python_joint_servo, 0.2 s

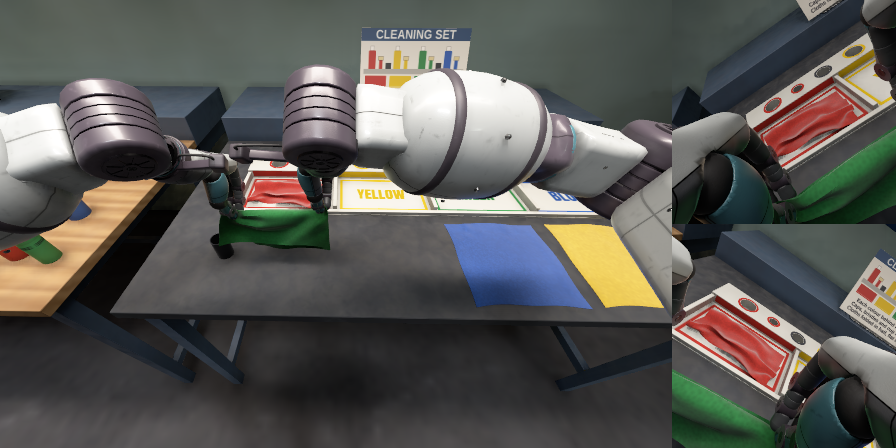R joints 116 30 -78 127 53 -103 90, 618 36 171, 1 0 -100, 100 -2 1, 0, tips 20 55 150, 30 66 153, 6 69 153. L joints 105 65 -66 135 57 -86 66, 616 219 158, 0 0 -100, -100 1 0, 0, tips 23 -53 150, 30 -72 154, 6 -74 153. Torso joints 352. Base. Head 0 46. Camera 241 0 503, 70 0 -72, 0 -100 0
right.servo_j([2.032, 0.522, -1.368, 2.224, 0.919, -1.794, 1.577])
right.gripper.move(0.000)
right.move_thumb(0.020, 0.055, 0.150)
right.move_index(0.030, 0.066, 0.153)
right.move_middle(0.006, 0.069, 0.153)
left.servo_j([1.837, 1.142, -1.159, 2.364, 0.989, -1.493, 1.153])
left.gripper.move(0.000)
left.move_thumb(0.023, -0.053, 0.150)
left.move_index(0.030, -0.072, 0.154)
left.move_middle(0.006, -0.074, 0.153)
torso.move(0.352)
base.move(0.000, 0.000, 0.000)
head.move(-0.001, 0.799)

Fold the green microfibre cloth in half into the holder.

right.servo_j([2.047, 0.520, -1.355, 2.222, 0.939, -1.803, 1.573])
right.move_thumb(0.023, 0.066, 0.146)
right.move_index(0.030, 0.057, 0.149)
right.move_middle(0.006, 0.065, 0.152)
left.servo_j([1.851, 1.139, -1.149, 2.362, 1.008, -1.505, 1.147])
left.move_thumb(0.024, -0.064, 0.146)
left.move_index(0.030, -0.061, 0.149)
left.move_middle(0.006, -0.071, 0.151)
torso.move(0.349)
head.move(0.001, 0.799)
